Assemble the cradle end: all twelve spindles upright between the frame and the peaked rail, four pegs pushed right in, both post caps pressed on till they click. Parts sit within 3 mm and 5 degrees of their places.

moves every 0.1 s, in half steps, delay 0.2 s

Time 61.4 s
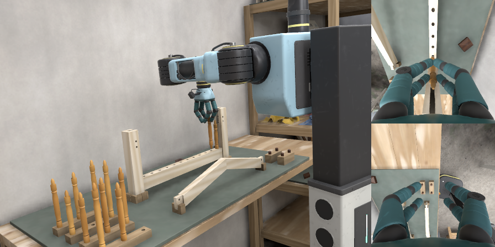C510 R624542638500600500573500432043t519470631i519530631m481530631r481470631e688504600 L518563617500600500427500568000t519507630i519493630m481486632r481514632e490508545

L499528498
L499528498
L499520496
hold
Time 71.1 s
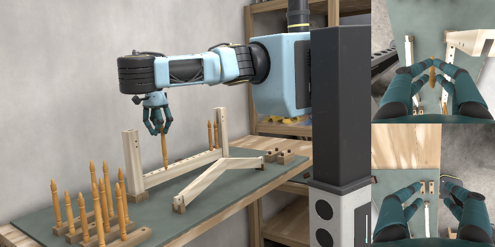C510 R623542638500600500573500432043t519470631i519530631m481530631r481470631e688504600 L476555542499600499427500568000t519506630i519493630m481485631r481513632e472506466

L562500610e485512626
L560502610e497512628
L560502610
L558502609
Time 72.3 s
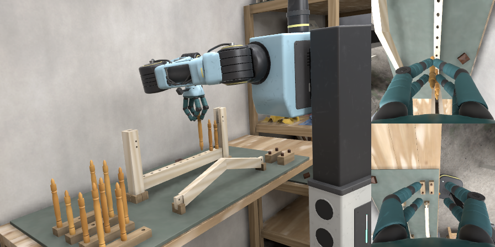C510 R623542638500600500573500432043t519470631i519530631m481530631r481470631e688504600 L508557602500600498427501568000t519506630i519493630m481485631r481513632e479511532

hold
hold
hold
hold
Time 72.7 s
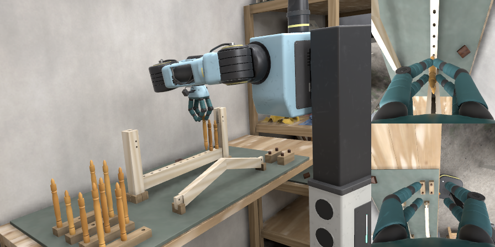C510 R624542638500600500573500432043t519470631i519530631m481530631r481470631e688504600 L512559610500600499427501568000t519506630i519493630m481485631r481513632e484511539

L499500498
hold
L499500496
L496500495
hold
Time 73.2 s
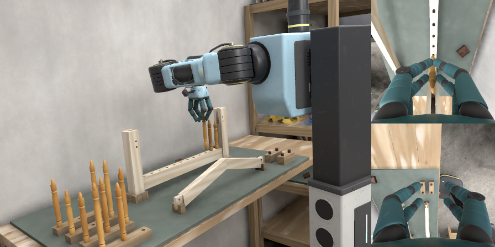C510 R624542638500600500573500432043t519470631i519530631m481530631r481470631e688504600 L512560610500600500427500568000t519506630i519493630m481485631r481513632e484511539

hold
hold
L497504499
L496510501
L496518499
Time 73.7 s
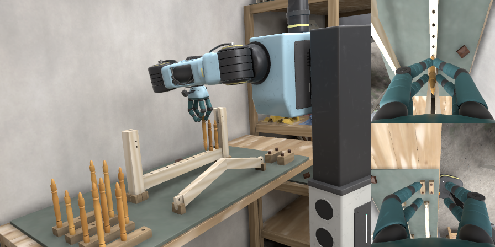C510 R623542638500600500573500432043t519470631i519530631m481530631r481470631e688504600 L511560610500600500427500568000t519506630i519493630m481485631r481513632e484512538

L499524498
L499530496
L501528496
L499518496
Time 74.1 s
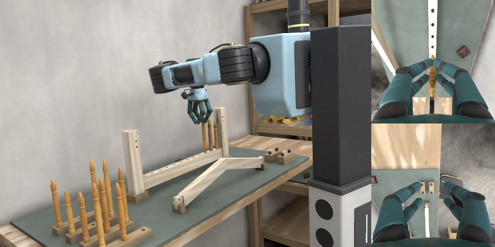C510 R624542638500600500573500432043t519470631i519530631m481530631r481470631e688504600 L511563610500600500427500568000t519506630i519493630m481485631r481513632e484513539

hold
hold
hold
Lt500499500
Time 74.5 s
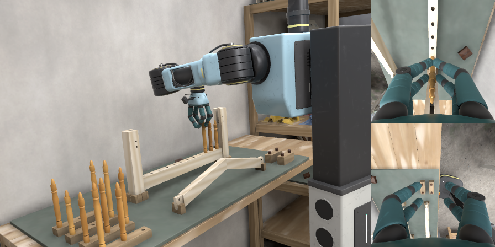C510 R623542638500600500573500432043t519470631i519530631m481530631r481470631e688504600 L511567610500600500427500568000t519506630i519493630m481485631r481513632e484514538

L499498498t500502500i500499499m500503498r500497498
L499496498t500509500i500492500m500499499r500503499
L501490496t500513501i500487501m500495500r500507500
L499464492t500511501r500507500
L496438482
L482430455
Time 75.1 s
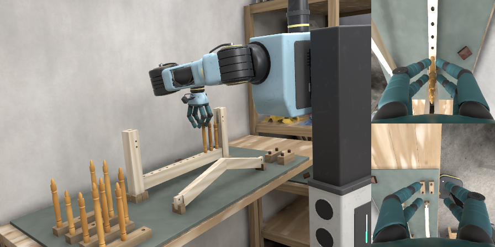C510 R623542638500600500573500432043t519470631i519530631m481530631r481470631e688504600 L511566610500600500427500568011t519514631i519487630m481483631r481516631e484514538

L470442421
L457460396
L452476383
L451484379
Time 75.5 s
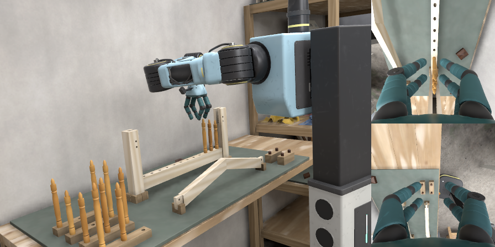C510 R624542638500600500573500432043t519470631i519530631m481530631r481470631e688504600 L509555604500600501427499568024t519520631i519480631m481480631r481521631e479510533

L451488379
L452488381
L451488379
L451488379
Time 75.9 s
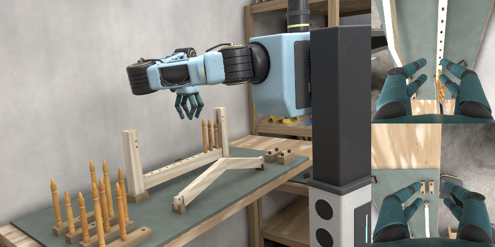C510 R623542638500600500573500432043t519470631i519530631m481530631r481470631e688504600 L500551583500600501427499568024t519520631i519480631m481480631r481521631e469510513

L453488379
L451488379
L451488379
L451488379
